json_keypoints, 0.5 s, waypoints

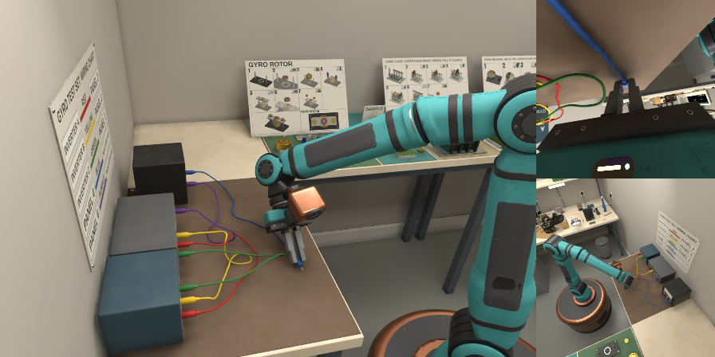R 521 -102 21, -24 71 -67, -95 -32 0, 11. Base. Camera 638 604 663, -4 -86 -51, -100 3 4
{"arm": {"points": [549.6, -186.9, 101.1, 536.0, -97.1, 21.2, 506.5, -107.0, 21.2]}, "base": [0.0, 0.0, 0.000]}

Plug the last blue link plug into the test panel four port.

{"arm": {"points": [550.5, -188.5, 139.9, 533.1, -100.1, 60.1, 514.0, -106.1, 60.1]}, "base": [0.0, 0.1, 0.001]}
